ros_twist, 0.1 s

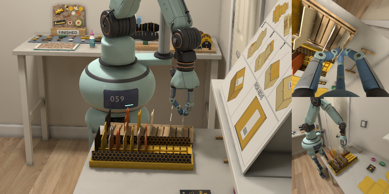R 448 177 105, 0 0 -100, 25 97 0, 0, tips 0 -8 146, 5 5 146, -6 5 145. Base. Camera 1928 -191 689, -93 15 -33, 15 99 1

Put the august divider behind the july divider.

twist: {linear: {x: 0.000, y: 0.000, z: 0.070}, angular: {x: 0.00, y: 0.00, z: 0.00}}
gripper: {position: 0.009}
thumb: {thumb_x: 0.000, thumb_y: 0.000, thumb_z: 0.000}
index: {index_x: 0.000, index_y: 0.000, index_z: 0.000}
middle: {middle_x: 0.000, middle_y: 0.000, middle_z: 0.000}
cmd_vel: {linear: {x: 0.000, y: 0.000}, angular: {z: 0.00}}
